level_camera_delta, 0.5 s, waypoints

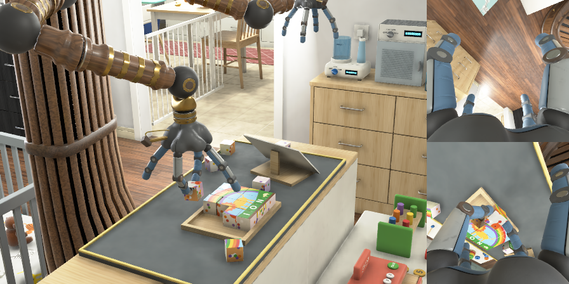R -89 688 1423, 1 100 -1, 38 0 92, 36, tips 0 -27 179, 132 0 168, 0 29 179, -132 0 168. L 383 511 2456, 0 100 0, -39 0 -92, 195, tips 0 110 179, 110 0 179, 0 -110 179, -110 0 179. Base. Camera 801, -1 37 93, 100 4 0

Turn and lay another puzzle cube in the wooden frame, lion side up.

R463551485499514500485t500503498i501500500m500495498r500500500 L500501500500500500500 B500500500
